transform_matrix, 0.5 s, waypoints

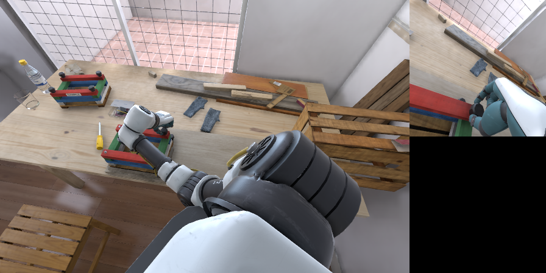R 500 -325 157, 1 0 -100, 28 -96 0, 11, tips 14 30 124, 17 67 125, 6 45 63, -10 43 56, -22 42 51. Base. Head -51 54. Camera 40 -60 793, 37 -45 -81, -77 -64 0
matrix: 0.961 0.277 0.009 0.500 0.277 -0.961 -0.001 -0.325 0.009 0.003 -1.000 0.157; gripper: 0.011; thumb: 0.014 0.030 0.124; index: 0.017 0.067 0.125; middle: 0.006 0.045 0.063; ring: -0.010 0.043 0.056; little: -0.022 0.042 0.051
base: 0.000 0.000 0.000
head: -0.882 0.939

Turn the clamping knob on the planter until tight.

matrix: 0.976 0.218 0.008 0.499 0.218 -0.976 0.000 -0.326 0.008 0.002 -1.000 0.158; gripper: 0.000; thumb: 0.023 0.058 0.113; index: 0.019 0.039 0.113; ring: -0.011 0.042 0.056
